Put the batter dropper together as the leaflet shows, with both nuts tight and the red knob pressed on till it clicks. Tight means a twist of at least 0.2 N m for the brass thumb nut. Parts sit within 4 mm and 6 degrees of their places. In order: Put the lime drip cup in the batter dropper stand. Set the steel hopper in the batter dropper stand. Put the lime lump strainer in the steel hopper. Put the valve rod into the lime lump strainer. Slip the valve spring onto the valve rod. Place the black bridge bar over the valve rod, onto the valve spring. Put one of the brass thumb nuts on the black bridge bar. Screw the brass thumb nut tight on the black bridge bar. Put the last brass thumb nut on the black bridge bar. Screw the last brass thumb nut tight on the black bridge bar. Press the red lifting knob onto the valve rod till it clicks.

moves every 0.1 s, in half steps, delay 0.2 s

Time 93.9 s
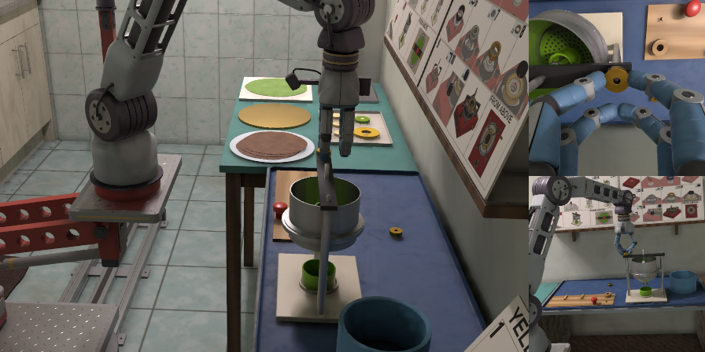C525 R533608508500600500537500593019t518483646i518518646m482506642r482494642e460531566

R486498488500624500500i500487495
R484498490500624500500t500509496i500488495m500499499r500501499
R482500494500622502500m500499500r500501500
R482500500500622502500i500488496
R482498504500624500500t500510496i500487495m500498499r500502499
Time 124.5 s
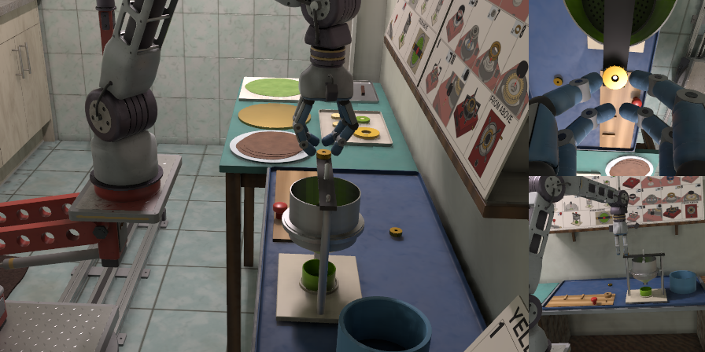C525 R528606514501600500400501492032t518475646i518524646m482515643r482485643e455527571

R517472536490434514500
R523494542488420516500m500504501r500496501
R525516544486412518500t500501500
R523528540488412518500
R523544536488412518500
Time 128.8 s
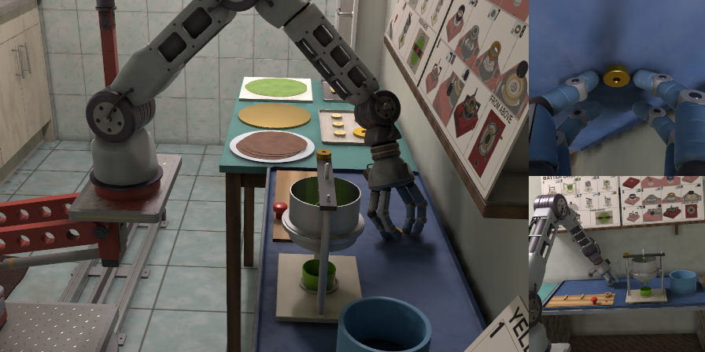C525 R574662535522588459588499547034t519475647i518525647m482524646r482476646e490547579

R500498500t500505499i500495500m500496500r500505500
R502484500t500507498i500493498m500493498r500506498
R500468496500498500500t500511496i500485495m500486495r500514495
R488456474500492498500m500487495
R477454450500484496500t500506498i500492497m500497499r500503499
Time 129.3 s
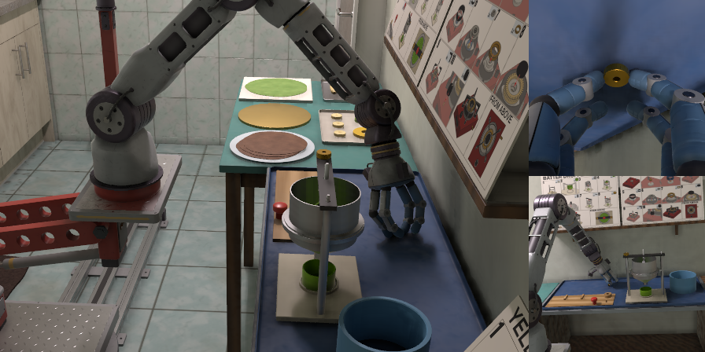C525 R574660535522588459588499547021t519482646i518519646m482516646r482484645e488546579

R479458440500482498500t500505499i500493498
R489468446500482502500t500504499i500495498m500505502r500495502
R495480466t500503499m500504502r500496502
R500492486i500496499m500504502r500496502
Rm500503501
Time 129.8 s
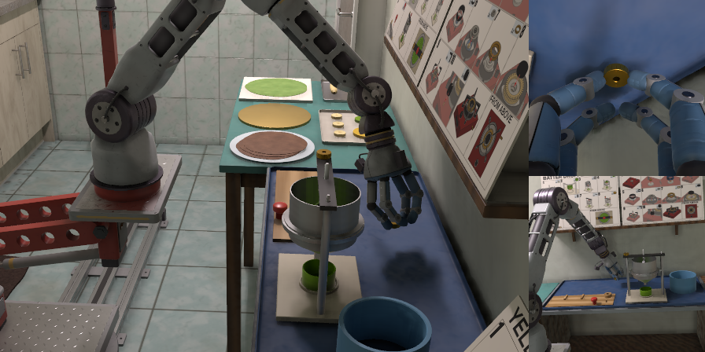C525 R570650523528588462581499558020t519482647i518518646m482511644r482489644e481541574

hold
R498498500
R498494488500496500500
R498484472500492502500
R497468448498484504500
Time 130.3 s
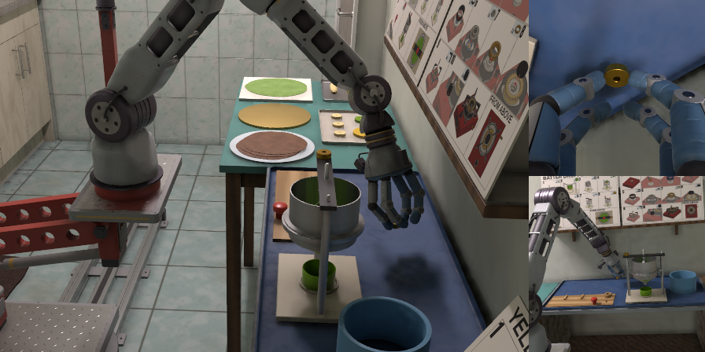C525 R570649521529588462581499559021t519482646i518519646m482514645r482486645e480541574

R495452426496478504500
R495440410494472506500
R495432404494470508500
R487424406496468508500
R477420412498468508500
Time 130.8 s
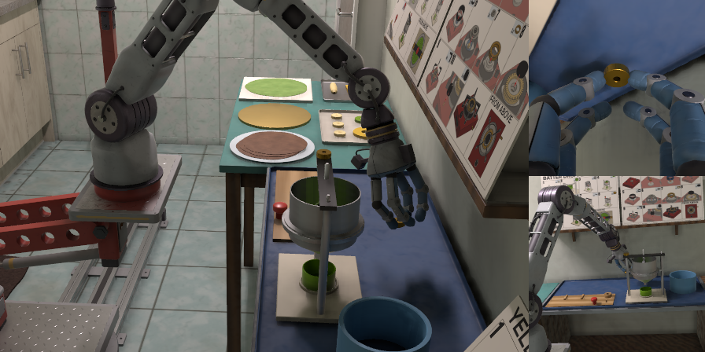C525 R569638505531588465569505572021t519482646i518519646m482514645r482486645e476540566

R461414425500466506500
R449410437502466504500
R435410445504464502500
R427418449506462500500m500499500
R415428445508460496500
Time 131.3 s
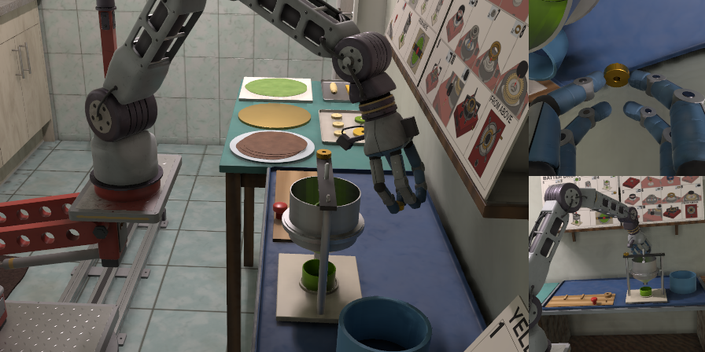C525 R560616485536590474544508589021t519482646i518519646m482514645r482486645e465537558

R409442443508458494500t500504499i500494498m500498499r500501499
R411462443506460494500i500492498m500498499r500503499
R419476451504464494500t500505498i500491497m500497499
R439492463504472494500t500506498i500491497m500497499r500504499
R462500477502482496500t500504498i500495498m500501500r500499500
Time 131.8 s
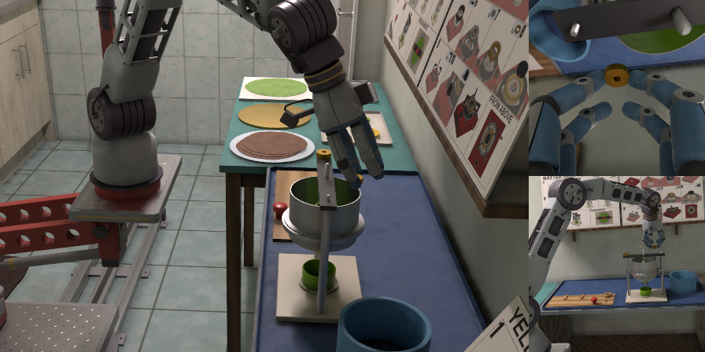C525 R538601471545589494511502599020t519482647i518518646m482512644r482487645e453536549

R484506490t500503499i500496499m500503501r500497501
R494502498
R500500500
Ri500495498
R502502500500500502500t500505499i500493498m500498500r500501500
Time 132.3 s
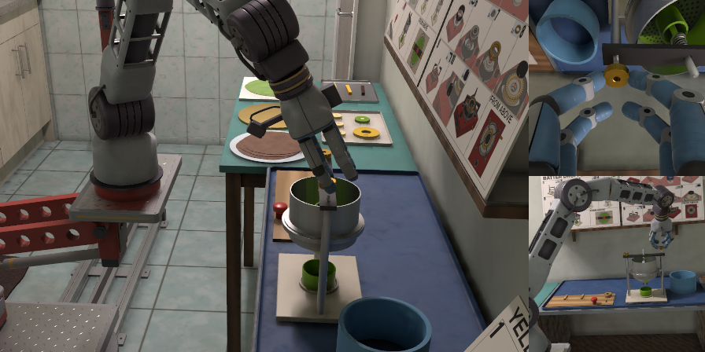C525 R531601467548588500500500600021t519482646i518519647m482514645r482486645e451537547

R504506500500500508500
R506510500500500514500
R506514500502500512500
R502516500t500504499i500495499m500501500
R500516500500500502500
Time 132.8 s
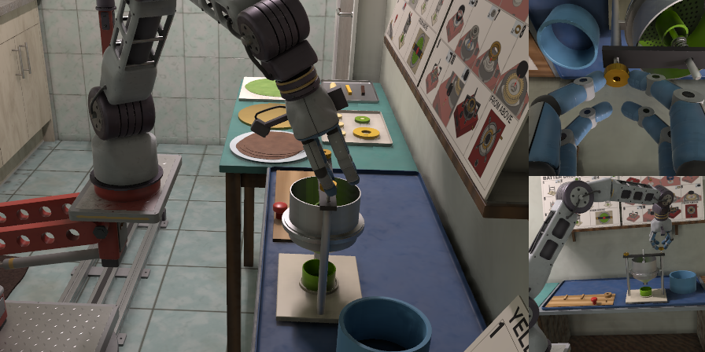C525 R532603467541591500500500600020t519482647i518519646m482512645r482487645e454539545

R500514500
Rt500503499m500502500r500499500
Rt500502499i500496499m500502501r500498501
Ri500497499m500503501r500497501
hold
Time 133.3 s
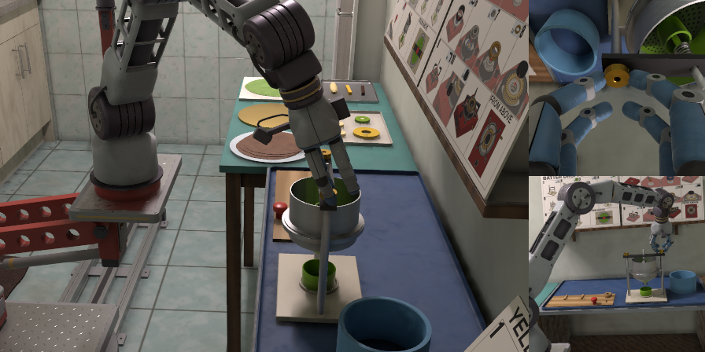C525 R532606467540592500500500600021t519482647i518519647m482515646r482486646e454539545

Rt500501499i500498499m500501500
R500502500500498500500t500501500i500499500m500499500r500501500
R500500500500496500500t500499500i500500501
R500500500500498500500i500501500m500500499r500500499
R500500500500502500500t500499500m500501500r500499500
Rt500499500i500501499m500502500r500498500
R500498500t500497500i500503500m500504500r500496500
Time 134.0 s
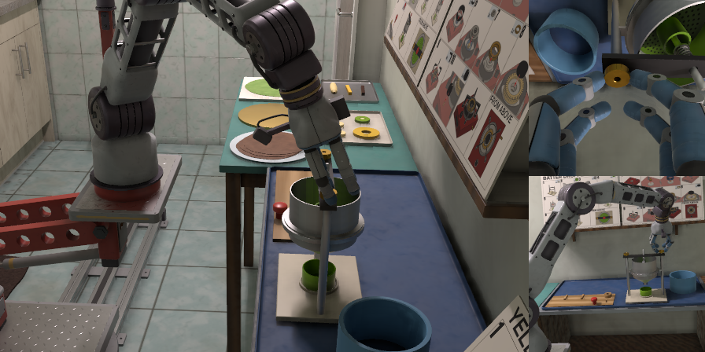C525 R532606467540592501498500600023t519481647i518520647m482515645r482485646e454539545

R500488500t500494500i500506500m500508501r500492501
R500478500498496504500t500492500i500508500m500511501r500489501
R502486504494476520500i500505500
R504506508491454536500
R506518510487444544500m500503500r500497500
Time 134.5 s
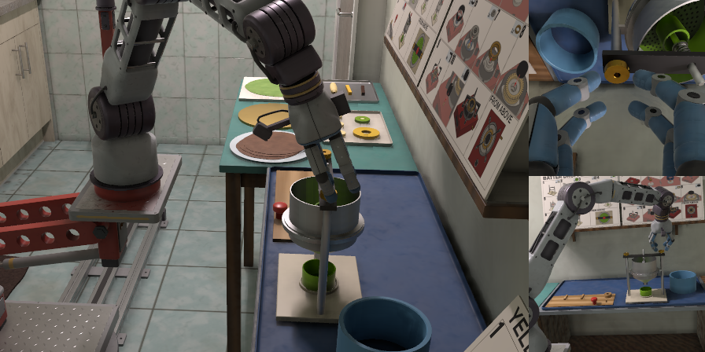C525 R531603468535594501492501600038t519473647i518527647m482525646r482475647e456541544

R504518508487446544500
R504514506491458536500
R502510504494474524500
R502504502498488510500
R502502500500496504500
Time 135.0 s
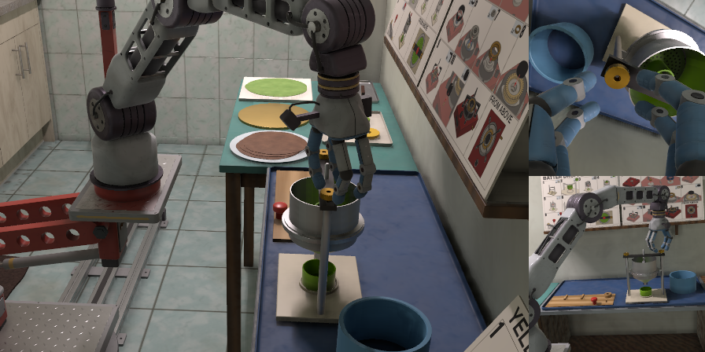C525 R531607469502600500453501588040t519472647i518528647m482528646r482472647e468550540

R500500500
hold
Rt500502500i500498500m500499500r500502500
R500504502500502500500t500506500i500494500m500495500r500505500
R500508502500506500500t500509500i500491500m500492500r500509500
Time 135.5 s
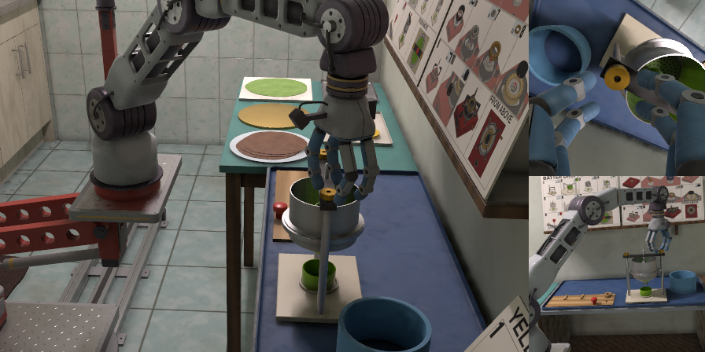C525 R532607469500600500452500588038t519473647i518527647m482528646r482473647e469551540

R502506502500506500500t500506500i500494500m500490500r500505500
R502502500500506500500t500506500i500494500m500495500r500505500
R502500500500508500500t500501500m500495500r500505500
R500500498500510500500t500506498i500492497m500495498r500507498
R500500498500510500500t500510496i500486495m500489496r500512496
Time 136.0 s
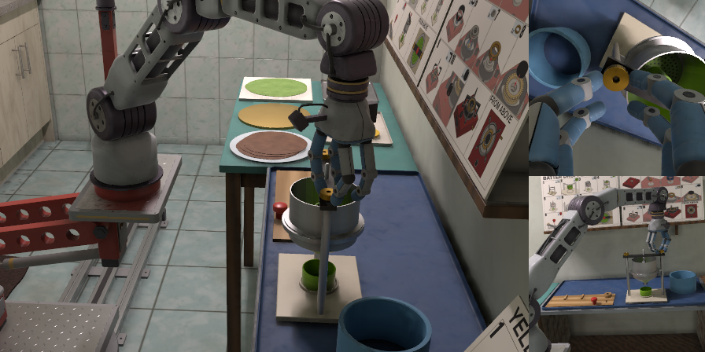C525 R532608470500600500457500590023t519480647i518519647m482518646r482482647e469551540

R500500498500518500500t500513495i500482493m500486494r500514494
R502500492500556500500t500513495i500483493r500511495
R502500484500598500500t500515495i500482493m500492497r500508497
R500500482500618500500i500482493
R496500482500622500500t500514495i500483494m500496499r500504499
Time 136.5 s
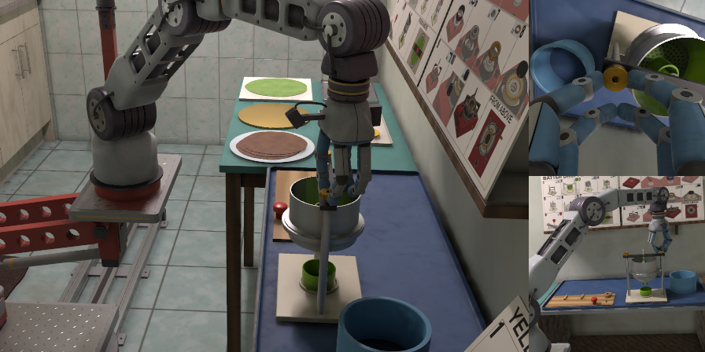C525 R532608467501600500507500600020t518481647i518517646m482506642r482494642e470553538

R492500484500622500500t500512495i500485494m500498499r500503499
R488500486500624502500t500510496i500488495m500500501r500501500
R486500488500624502500t500508497i500491497m500503501r500497501
R484500492500622500500m500503501
R482500496500622500500i500492498m500503501r500497501
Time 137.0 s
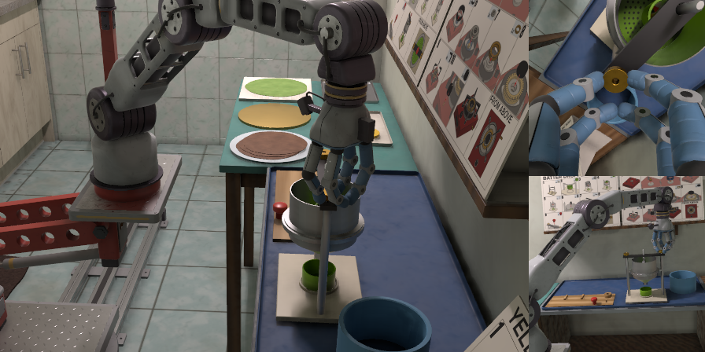C525 R529608463500600500592500538020t518481647i518517646m482508643r482492643e470555536

R482500500500622500500i500491497m500501500
R482500504500622500500t501509497i499489496m500499500r500501500
R482498508500622500500i499489496m500498499
R484500512500622500500t501509497i499488496r500502499
R488500514500622502500i499488496
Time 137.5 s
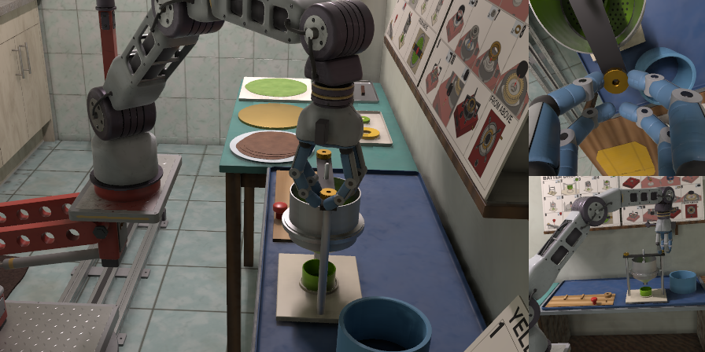C525 R525608464501600500576499435019t518482646i518518647m482509643r482492643e466551538

R492500518500622502500t500507497i499489496m500501500r500499500
R496500520500622500500t500506498i499490497m500502501r500498501
R498498520500622500500i499490497
R502500518500622500500i499489497
R506500518500622500500i499489496
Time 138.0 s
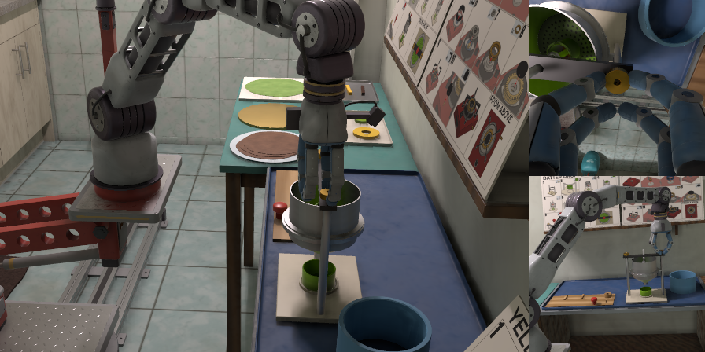C525 R523608469501600500476500403020t518483646i518519647m482510644r482491644e464546542

R510500516500622500500t500505498i499490496
R514500514502622500500
R518500512500622500500i499491497m500501500r500499500
R520500508500624500500i499490497
R520500502500624500500t500506498i499488496m500499500r500501500
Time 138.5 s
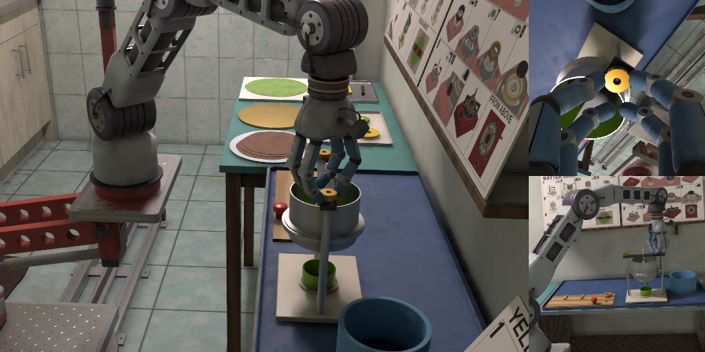C525 R527608472501600500402501478020t518483646i518519647m482510644r482490644e465545544

R520500498500622500500t500507498i499486496m500497499r500503499
R518500496500614502500t500508497i499486495m500496499
R512500496500572500500i499487495m500498499
R506500498500528500500t500508497i499489496m500501500r500499500
Rt500506498i499490497m500502501r500498501
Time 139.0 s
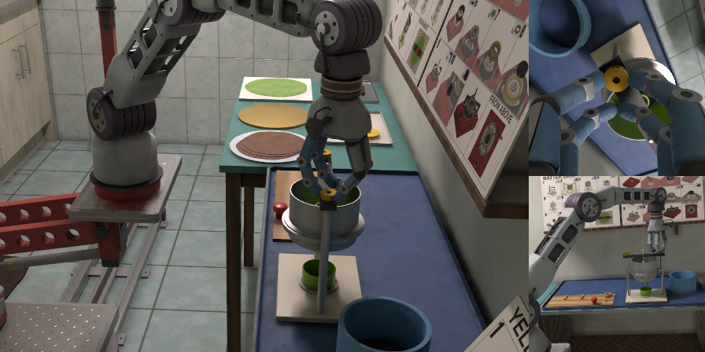C525 R530608471500600500420500560019t518483646i518518647m482508643r482492643e468549542

Ri499491497m500503501
Rt500504499i499493498m500502501
R500500502500492500500t500502500i500497500m500499500r500501500
R498500504500478500500t500500499i500500499m500499499r500501499
R492500506500440500500t500500499i500501499r500500499
R486500506500400498500t500499500i500501500m500501500
